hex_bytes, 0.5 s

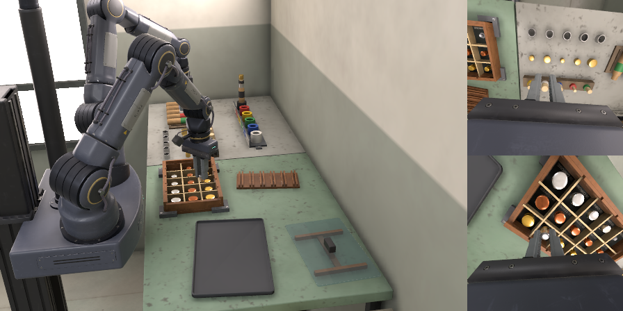R -122 747 1445, 0 100 -1, -79 0 61, 15. L -210 655 1820, 0 100 0, -13 0 99, 14. Base. Camera 840, -1 43 90, 100 3 0

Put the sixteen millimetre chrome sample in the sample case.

611D8B7F8800800800FFF800800800800800800DF0800800800
